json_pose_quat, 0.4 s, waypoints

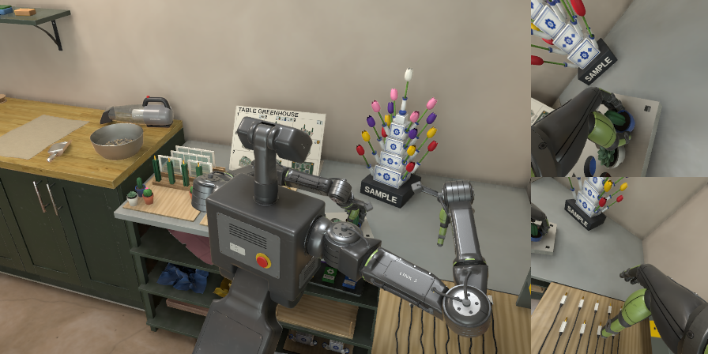R 333 -419 254, 0 0 -100, 100 0 0, 96, tips 15 -12 123, 21 106 124, 4 106 125, -13 107 122, -28 104 102. L 469 -99 55, 0 0 -100, -99 15 0, 38, tips 15 -19 124, 24 -72 126, 6 -71 126, -10 -43 56, -22 -42 51. Base. Camera -782 -531 1065, 71 47 -53, 54 -84 -1
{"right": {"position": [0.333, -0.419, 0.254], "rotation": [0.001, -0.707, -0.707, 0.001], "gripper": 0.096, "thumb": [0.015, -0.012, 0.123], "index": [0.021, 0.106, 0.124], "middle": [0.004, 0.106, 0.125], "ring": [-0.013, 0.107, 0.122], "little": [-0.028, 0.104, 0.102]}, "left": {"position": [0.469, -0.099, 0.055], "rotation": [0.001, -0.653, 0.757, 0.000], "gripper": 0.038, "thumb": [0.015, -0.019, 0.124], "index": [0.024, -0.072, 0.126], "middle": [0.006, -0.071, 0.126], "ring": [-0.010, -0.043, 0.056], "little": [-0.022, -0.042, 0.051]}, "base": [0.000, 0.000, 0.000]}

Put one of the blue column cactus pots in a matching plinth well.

{"right": {"rotation": [0.000, -0.707, -0.707, 0.001]}, "left": {"rotation": [-0.001, -0.651, 0.759, -0.004], "gripper": 0.037, "thumb": [0.015, -0.018, 0.124], "index": [0.024, -0.073, 0.126], "middle": [0.006, -0.072, 0.125], "ring": [-0.010, -0.042, 0.056], "little": [-0.021, -0.042, 0.051]}, "base": [-0.001, 0.000, 0.000]}
